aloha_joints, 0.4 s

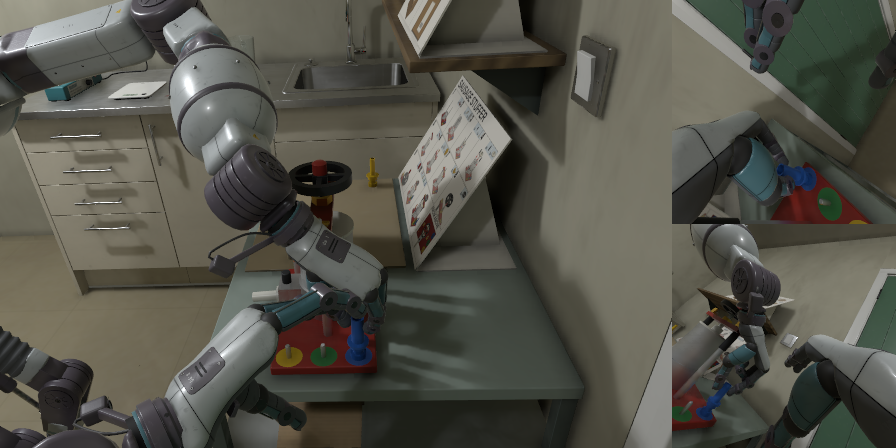R joints 91 74 -74 100 30 17 44, 817 -342 1013, 66 46 -59, 42 42 80, 119, tips 21 -14 152, 30 130 154, 6 130 154. L joints 133 1 -117 77 65 -59 65, 859 -194 939, 12 24 -96, -94 34 -3, 8, tips 21 -38 153, 24 -76 155, 9 -56 79. Torso joints 406. Base. Camera 875 -734 1419, -6 86 -51, 100 4 -6
[2.329, 0.015, -2.035, 1.341, 1.141, -1.038, 1.127, 0.06, 0.021, -0.038, 0.153, 0.024, -0.076, 0.155, 0.009, -0.056, 0.079, 1.587, 1.294, -1.291, 1.740, 0.529, 0.296, 0.775, 1.00, 0.021, -0.014, 0.152, 0.030, 0.130, 0.154, 0.006, 0.130, 0.154, 0.406, 0.000, 0.000, 0.000]

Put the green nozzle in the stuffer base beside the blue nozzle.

[2.373, 0.027, -2.018, 1.395, 1.163, -1.063, 1.123, 0.21, 0.021, -0.025, 0.153, 0.022, -0.089, 0.154, 0.009, -0.055, 0.088, 1.582, 1.293, -1.290, 1.738, 0.531, 0.297, 0.771, 1.00, 0.021, -0.014, 0.152, 0.030, 0.130, 0.154, 0.006, 0.130, 0.155, 0.407, 0.000, 0.000, 0.000]
